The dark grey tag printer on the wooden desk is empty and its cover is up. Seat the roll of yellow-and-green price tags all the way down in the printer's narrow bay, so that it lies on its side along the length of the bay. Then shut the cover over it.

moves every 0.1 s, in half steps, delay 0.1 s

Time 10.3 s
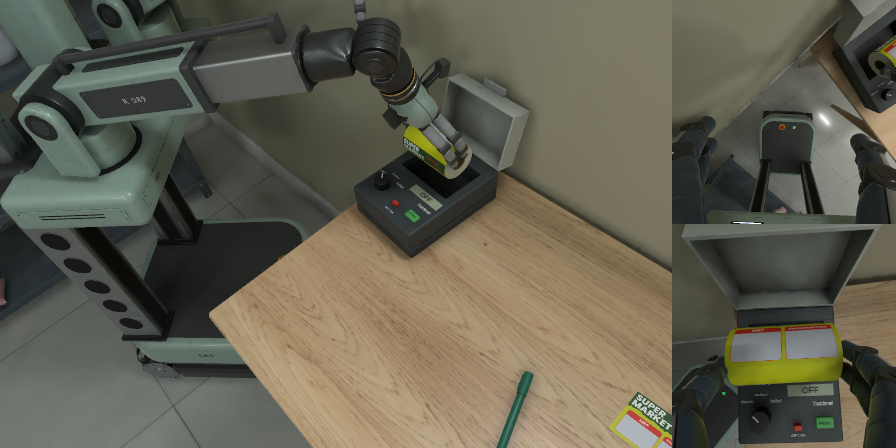C550 R513659421530593523560500420102t500440647i512559647m488559647e470607413 L489624484501600500492500400126t500575645i512426647m488426647e467574491

R512526507489502512500
R506532505491502508500
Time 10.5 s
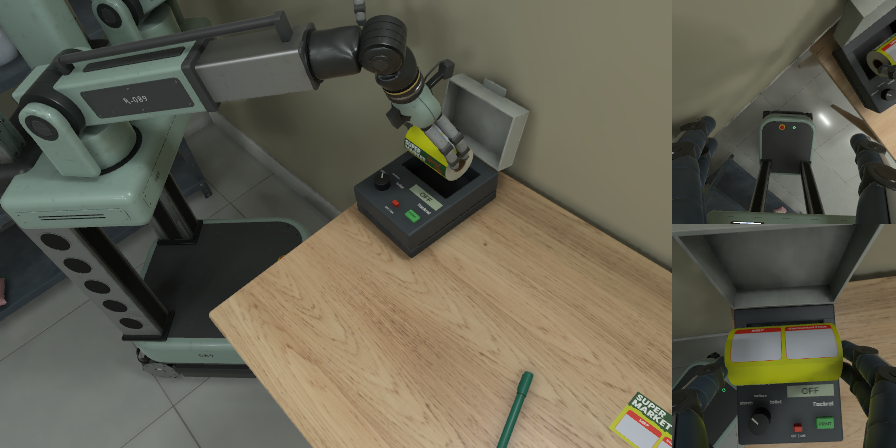C550 R514661422527594519559500419102t500440647i512559647m488559647e472607415 L489624484501600500492500400126t500575645i512426647m488426647e467574491

R502534501
R500532500499500502500
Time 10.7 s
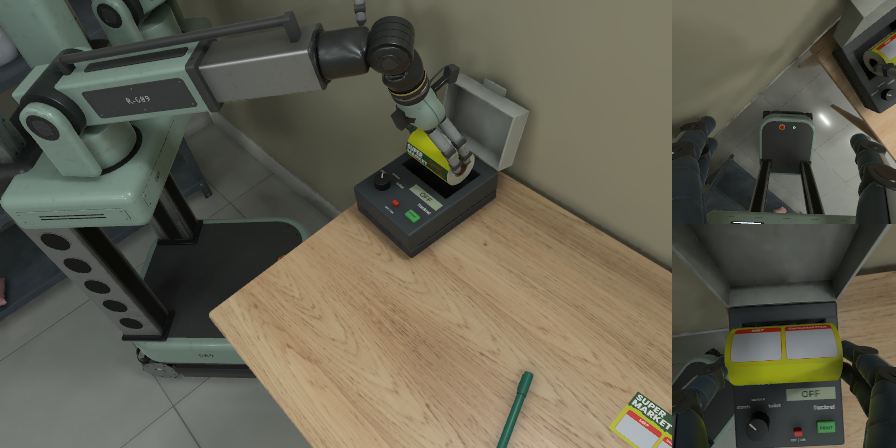C550 R514664422524596517558500419102t500440647i512559647m488559647e475609416 L489624484501600500492500400126t500575645i512426647m488426647e467574491

R500532500
R500532500
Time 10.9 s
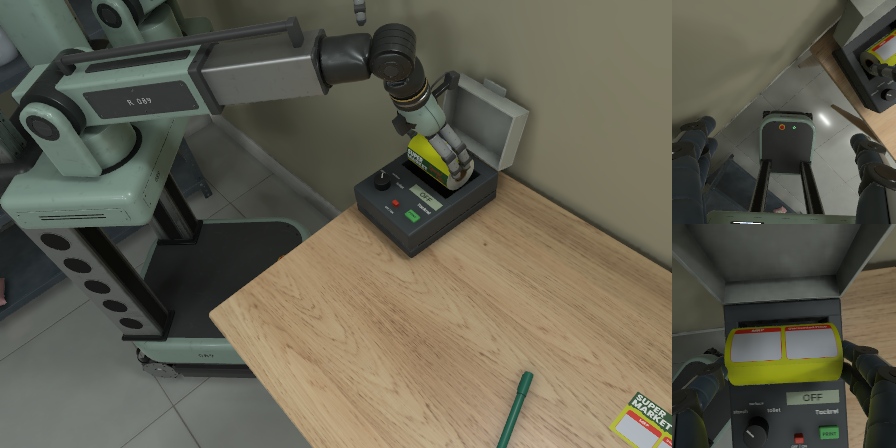C550 R514668422524596517559500419102t500440647i512559647m488559647e475613417 L489624484501600500491500400126t500575645i512426647m488426647e467574491

R499532502
R499530502
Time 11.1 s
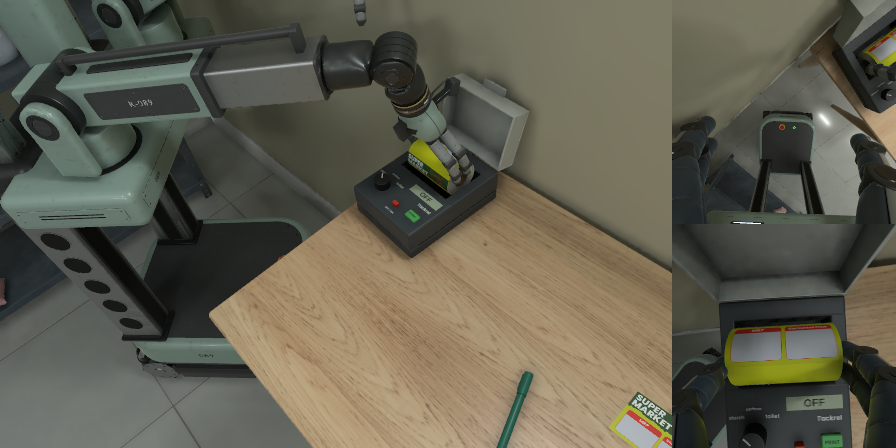C550 R514671422524596517559500419102t500440647i512559647m488559647e475615417 L489624484501600500492500400126t500575645i512426647m488426647e467574491

R499520502
hold
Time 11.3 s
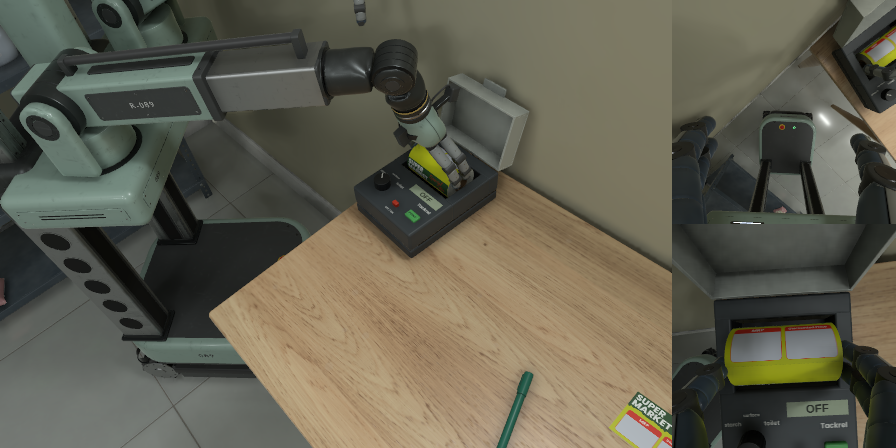C550 R514673422524596517559500419102t500440647i512559647m488559647e475616417 L489624484501600500491500400126t500575645i512426647m488426647e467574491

hold
hold
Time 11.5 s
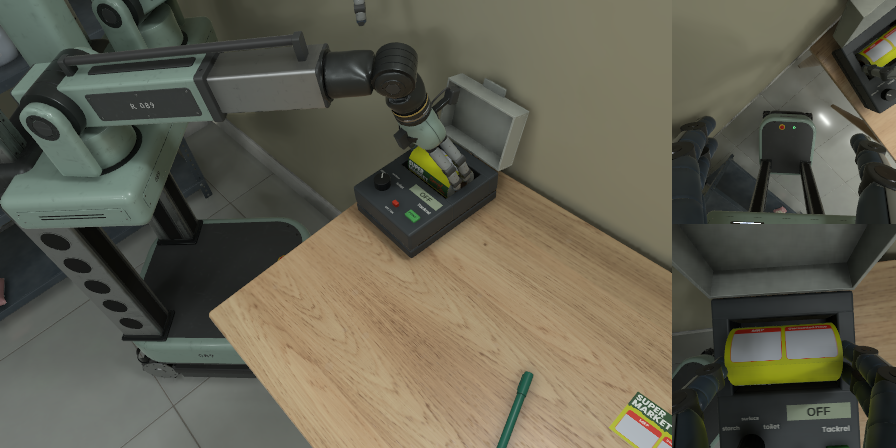C550 R514674422524596517559500419102t500440647i512559647m488559647e475617417 L489624484501600500492500400126t500575645i512426647m488426647e467574491

Rt500515501i500487501m500487501
R500496500t500505501i500496501m500496501
R500494500t500499500i500501500m500501500
R500488500t500497500i500503500m500503500
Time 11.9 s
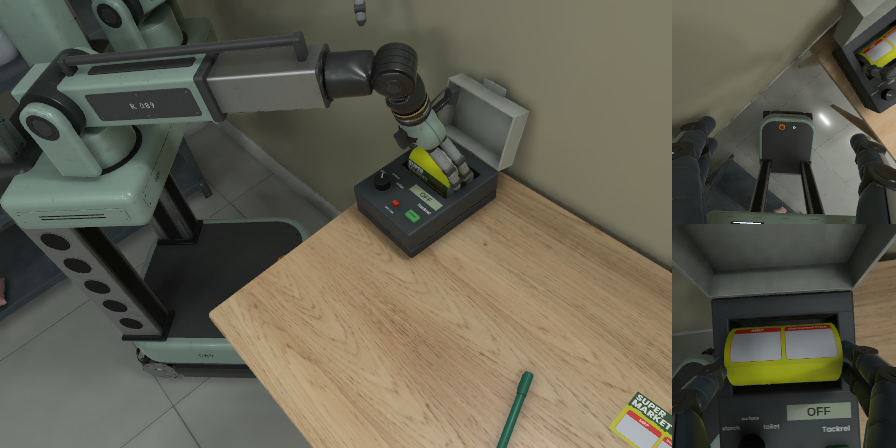C550 R514674422524596517559500419104t500439647i512560647m488560647e475617417 L489624484501600500491500400126t500575645i512426647m488426647e467574491

R500466500500502500500t500496500i500505500m500505500
R502444501501506498500t500490500i500514499m500511500
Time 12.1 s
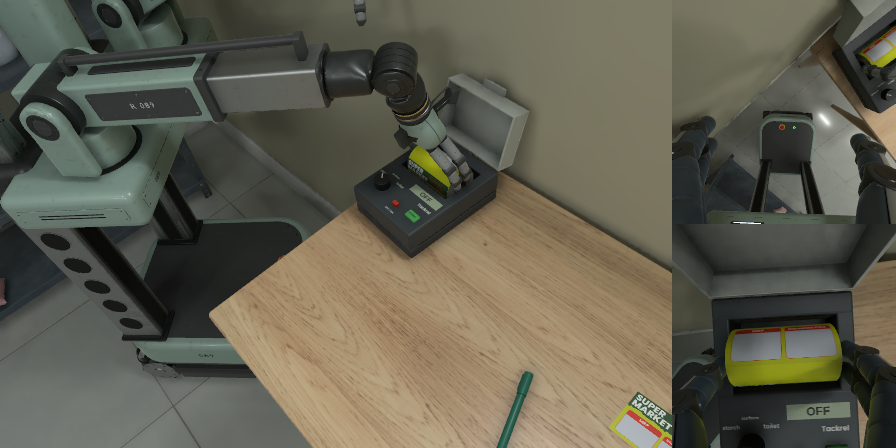C550 R514674422524596517559500419107t500437646i512561647m488561647e475617417 L489624484501600500491500400126t500575645i512426647m488426647e467574491

R505426504503518490500t500491500i500511500m500511500
R508422509507534480500t500492499
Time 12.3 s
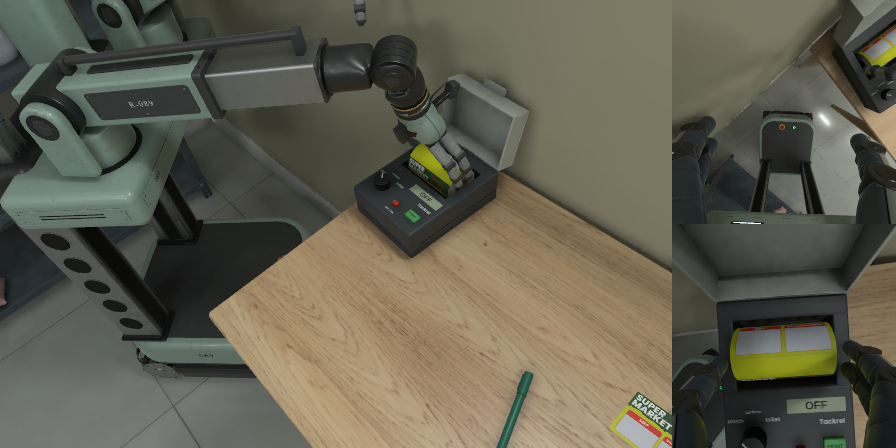C550 R515668422525595517557500418122t500430647i512571647m488569647e475611417 L489624484501600500491500400126t500575645i512426647m488426647e467574491

R512426511509546474500i500501500
R513432512512552471500
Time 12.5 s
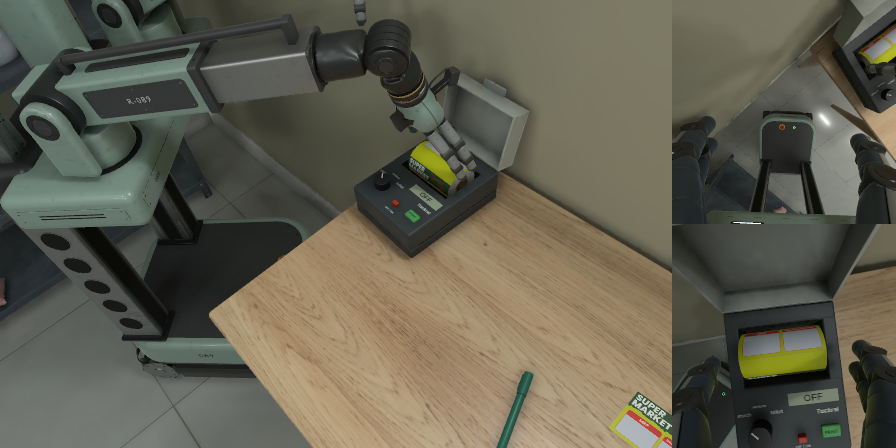C550 R516661423532593515548498412126t500426646i512574647m488574647e470607418 L489624484501600500491500400126t500575645i512426647m488426647e467574491

R516438515512554471500
R520440517510556473500
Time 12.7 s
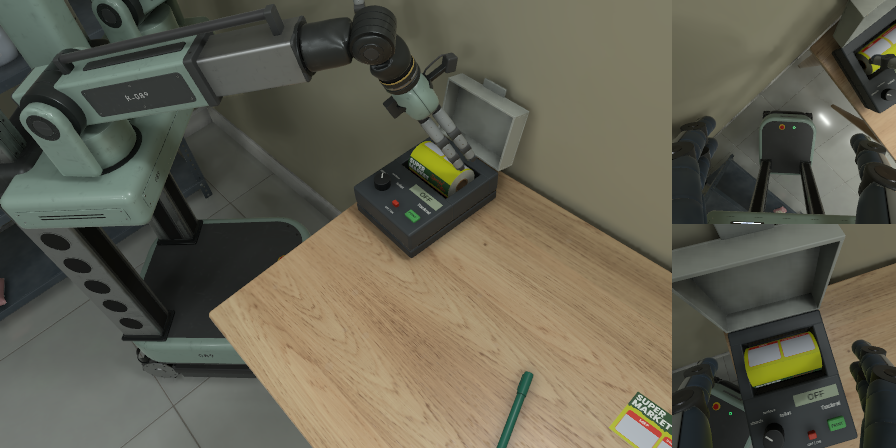C550 R517656424542590513533498406126t500425646i512574647m488574647e466605421 L489624484501600500491500400126t500575645i512426647m488426647e467574491

R525440524508558476500
R529442532504558481500
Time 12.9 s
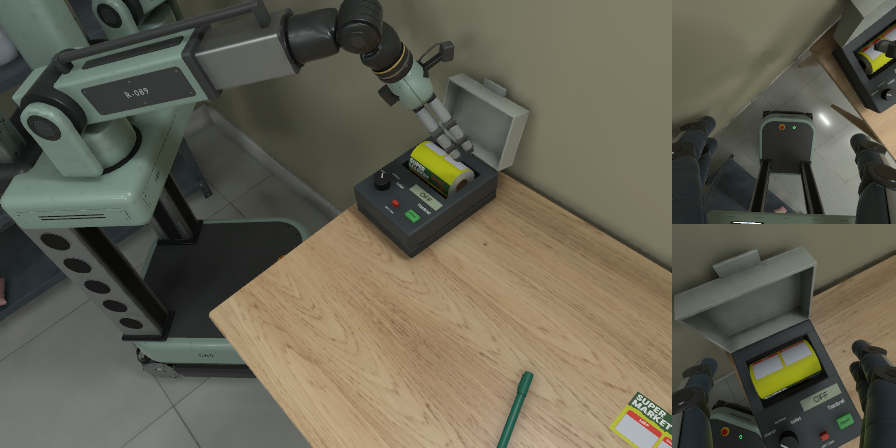C550 R519652425549587509521498402126t500425646i512574647m488574647e464604423 L489624484501600500492500400126t500575645i512426647m488426647e467574491

R532450534501550488500
R529462532502540494500
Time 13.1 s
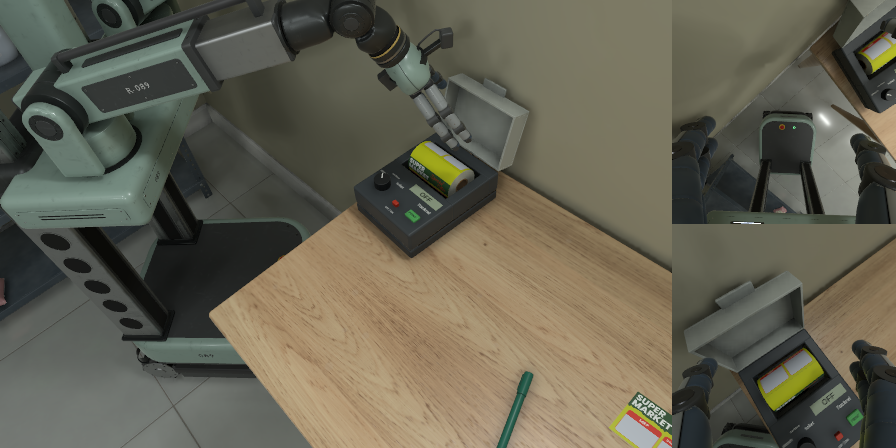C550 R521647427555583502503500400126t500425646i512574647m488574647e463601428 L489624484501600500492500400126t500575645i512426647m488426647e467574491

R519476522501526498500
hold
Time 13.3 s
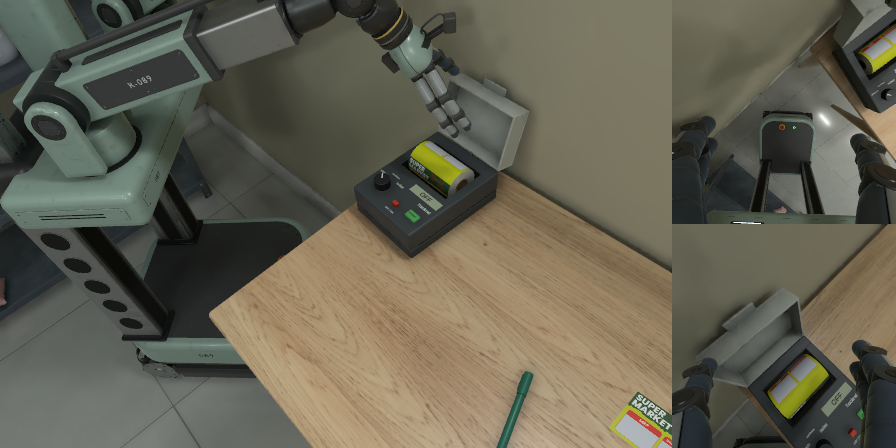C550 R524643430557582493488500401126t500425646i512574647m488574647e466598436 L489624484501600500491500400126t500575645i512426647m488426647e467574491

hold
R500498500
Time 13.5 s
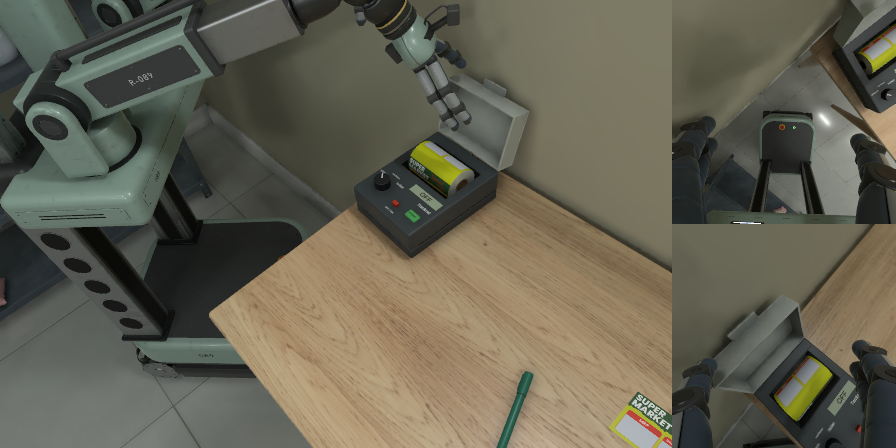C550 R525642431557582492485500401126t500425646i512574647m488574647e466598437 L489624484501600500491500400126t500575645i512426647m488426647e467574491

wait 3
R508516506
R515532514
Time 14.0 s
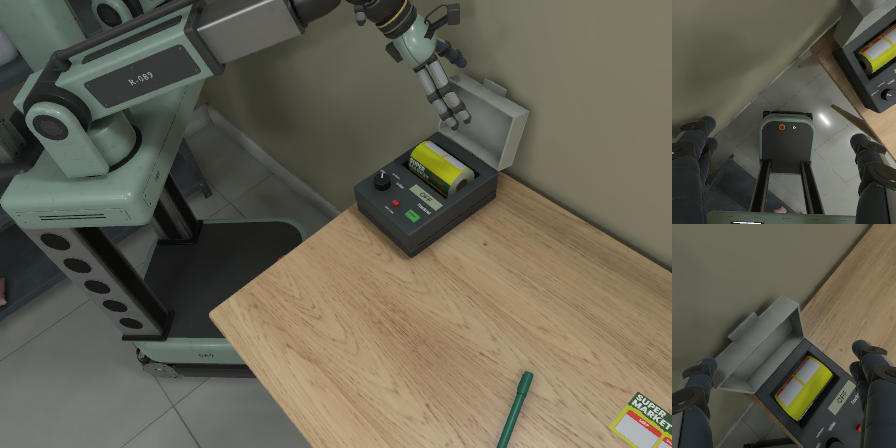C550 R525642431556582491485500401126t500425646i512574647m488574647e467598437 L489624484501600500492500400126t500575645i512426647m488426647e467574491

R513540512
R504536505
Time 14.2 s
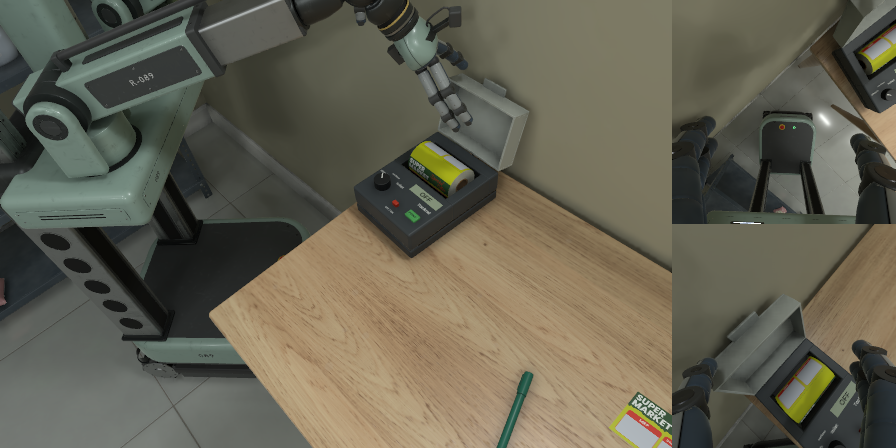C550 R526645432556582491485500401126t500425646i512574647m488574647e468601438 L489624484501600500492500400126t500575645i512426647m488426647e467574491

R492528494
R484520488
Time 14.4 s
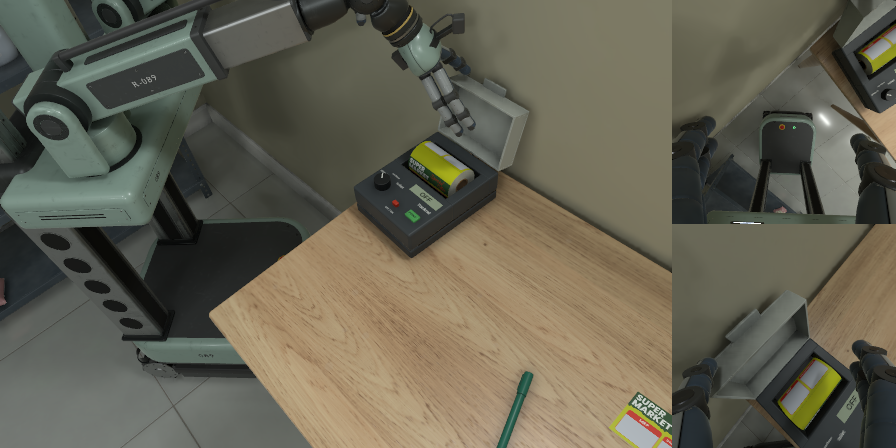C550 R527648432556582491485500401126t500425646i512574647m488574647e468604438 L489624484501600500492500400126t500575645i512426647m488426647e467574491

R473506480
R462496471499500502500
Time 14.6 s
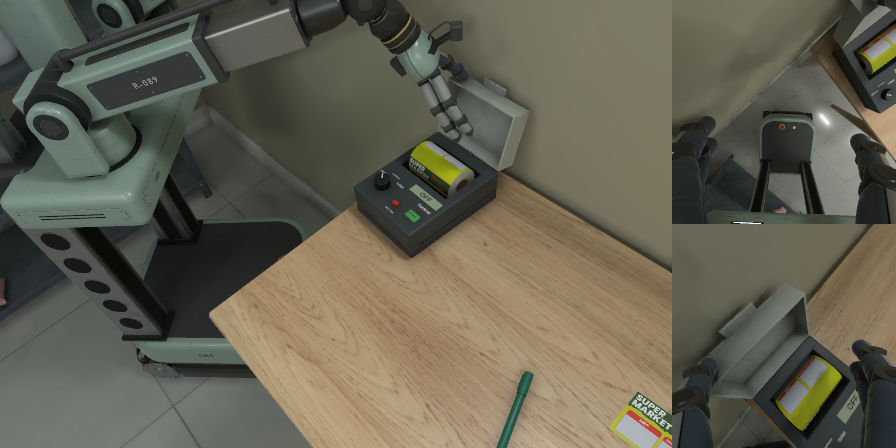C550 R526650432556582491485500401126t500425646i512574647m488574647e467604437 L489624484501600500492500400126t500575645i512426647m488426647e467574491

R449492464
R444494461499498504500
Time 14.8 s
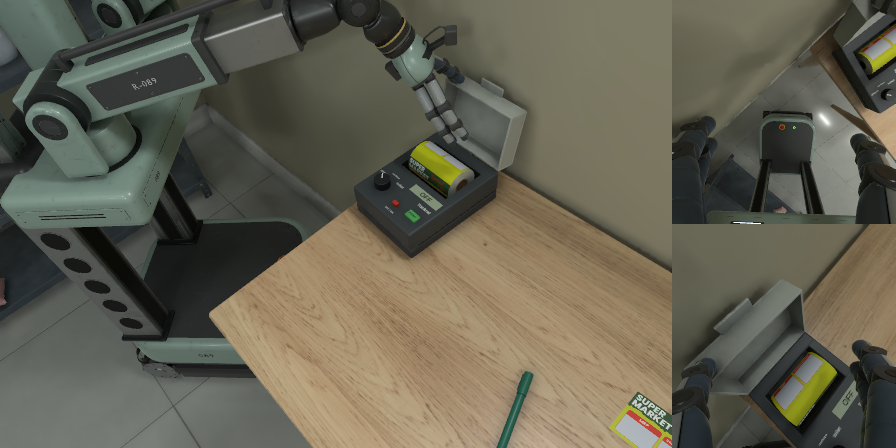C550 R523649430557582492484501401126t500423645i512574647m488574647e464604435 L489624484501600500491500400126t500575645i512426647m488426647e467574491

R443500460499498504500t500503501
R444508458
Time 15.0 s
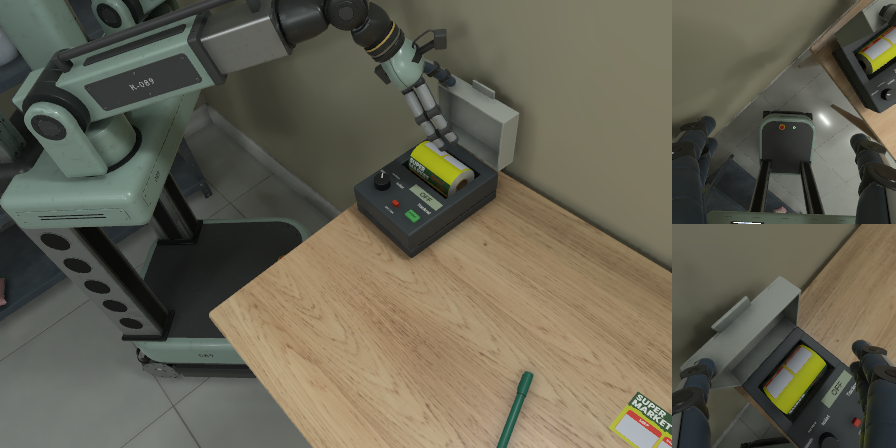C550 R517648425556582492484501401126t500423645i512574647m488574647e458603431 L489624484501600500491500400126t500575645i512426647m488426647e467574491

R444514458496500505500
R446522459496500505500t500504502
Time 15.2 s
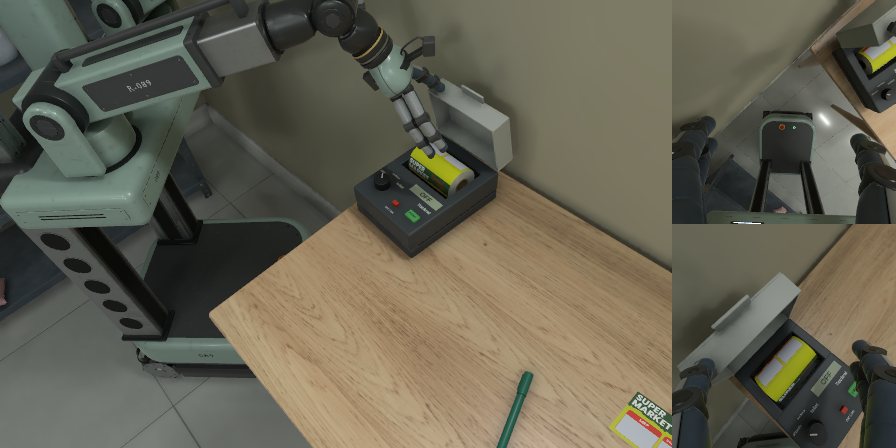C550 R514649423556583493485502401126t500423645i512574647m488574647e455604430 L489624484501600500491500400126t500575645i512426647m488426647e467574491

R449528462
R452536464498500503500t500504502
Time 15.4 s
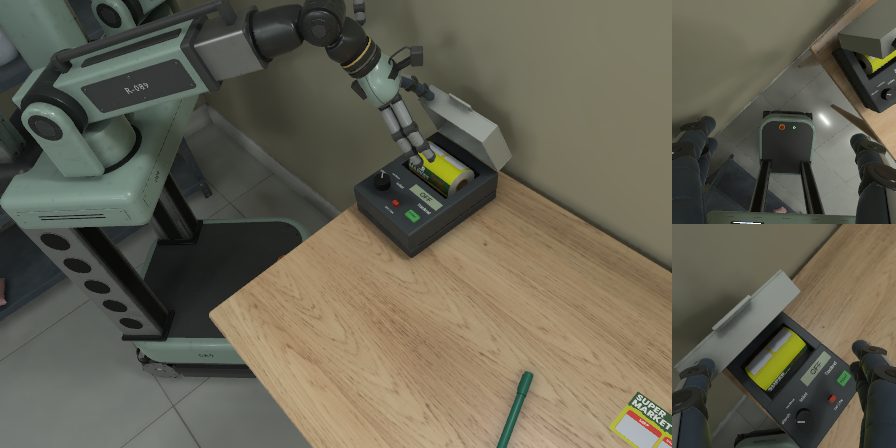C550 R509650419555583493485501401126t500423645i512574647m488574647e451605427 L489624484501600500491500400126t500575645i512426647m488426647e467574491

R455542466498500503500
R458546469496500505500t500504501
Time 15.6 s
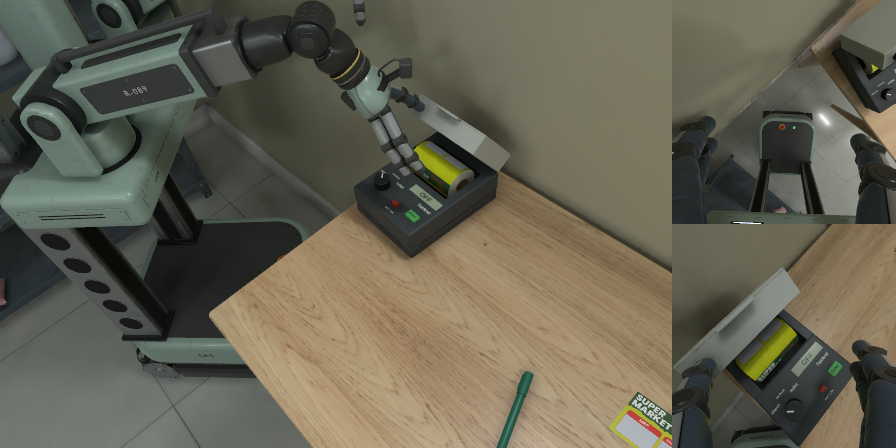C550 R504653416554584493485501401126t500424645i512574647m488574647e447607424 L489624484501600500491500400126t500575645i512426647m488426647e467574491

R463550472
R469554474496502505500
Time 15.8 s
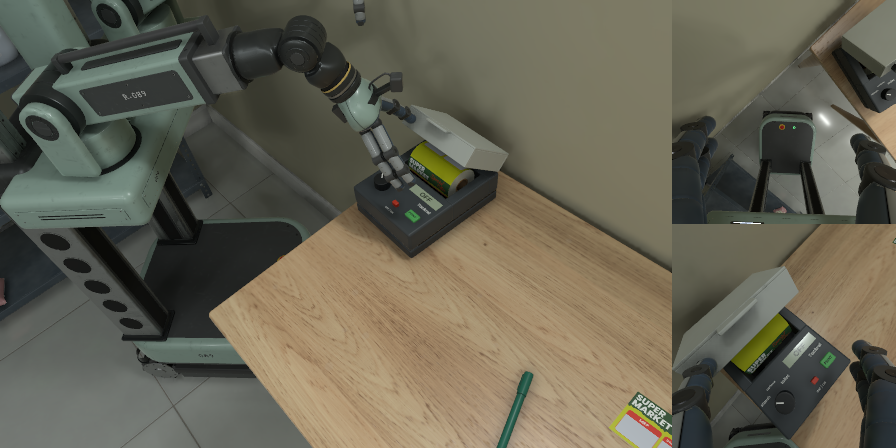C550 R499657413554584493486501401126t500426646i512574647m488574647e442611421 L489624484501600500491500400126t500575645i512426647m488426647e467574491

R476554479498502503500
R480552483499502504500
